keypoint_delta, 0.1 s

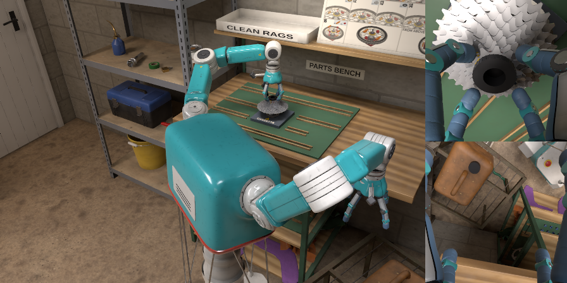R 377 822 850, 0 100 0, -44 0 90, 126, tips 0 -73 123, 72 0 123, 0 72 123, -72 0 123. L 207 842 1620, 0 100 -1, -68 0 74, 50, tips 0 32 123, 33 0 123, 0 -32 123, -32 0 123. Base. Camera 1824, -4 55 83, 100 7 0

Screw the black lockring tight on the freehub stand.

R500500500500500500500500500i500500500r500500500 L500500499503501497496501503t500498500i498500500m500502500r502500500 B500500500
